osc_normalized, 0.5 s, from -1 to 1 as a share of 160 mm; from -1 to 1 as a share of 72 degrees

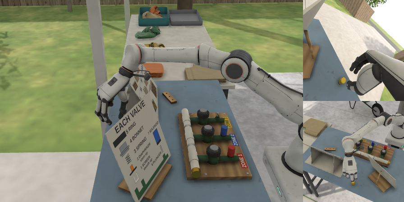R 822 -195 994, 0 -1 -100, 84 55 -1, 38, tips 21 37 176, 34 96 178, 9 96 178, -14 57 93, -30 55 85. Base. Camera 631 897 1723, 2 -86 -51, -100 -2 -1

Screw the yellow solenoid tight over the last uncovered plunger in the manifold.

[0.017, 0.000, -0.368, 0.002, 0.003, 0.034, 0.44, 0.000, 0.000, 0.000, 0.000, 0.000, 0.000, 0.000, 0.000, 0.000, 0.000, 0.000, 0.000, 0.000, 0.000, 0.000, 0.000, 0.000, 0.000]
